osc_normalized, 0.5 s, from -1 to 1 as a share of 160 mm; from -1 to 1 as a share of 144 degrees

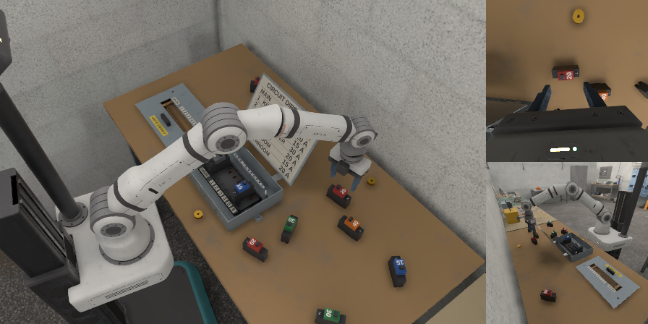R 727 -105 975, -1 0 -100, 42 -91 0, 64. Base. Camera 185 -679 2019, 22 57 -79, 93 -38 -2

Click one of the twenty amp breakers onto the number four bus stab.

[0.028, 0.012, -0.052, 0.000, -0.001, -0.006, -0.17, 0.000, 0.000, 0.000]
